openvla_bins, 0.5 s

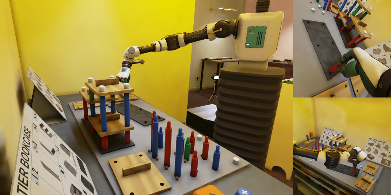R -136 -56 1282, -1 95 31, -26 30 -92, 1, tips 16 37 124, 23 53 125, 6 54 125, -10 43 56, -22 41 51. Base. Camera 450, 1 -96 -30

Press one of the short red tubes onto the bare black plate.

124 124 138 127 130 131 0 128 128 128 128 128 128 128 128 128 128 128 128 128 128 128 128 128 128
